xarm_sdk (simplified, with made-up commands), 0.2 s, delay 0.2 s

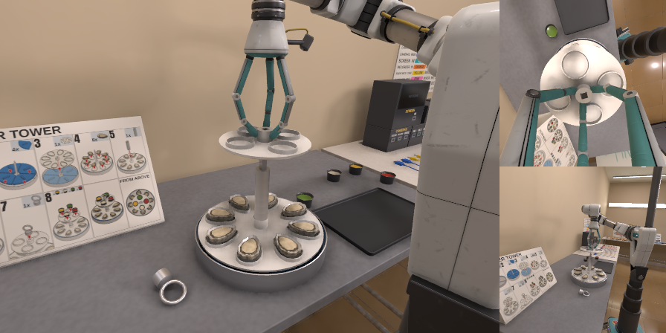R 382 -46 1103, 0 0 -100, -51 86 0, 27, tips 0 -19 198, 20 12 199, -15 9 199. Base. Camera 14 366 1253, 65 -66 -38, -71 -71 1
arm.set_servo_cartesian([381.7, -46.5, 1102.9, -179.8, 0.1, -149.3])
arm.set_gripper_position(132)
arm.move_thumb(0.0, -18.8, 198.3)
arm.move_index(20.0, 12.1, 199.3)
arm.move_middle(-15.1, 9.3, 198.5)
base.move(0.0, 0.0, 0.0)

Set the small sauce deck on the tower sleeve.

arm.set_servo_cartesian([384.4, -45.3, 1096.4, -180.6, -0.5, -148.5])
arm.set_gripper_position(59)
arm.move_thumb(1.0, -0.8, 192.3)
arm.move_index(-6.3, -4.8, 188.4)
arm.move_middle(8.2, -3.8, 188.8)
base.move(0.0, 0.1, 0.0)
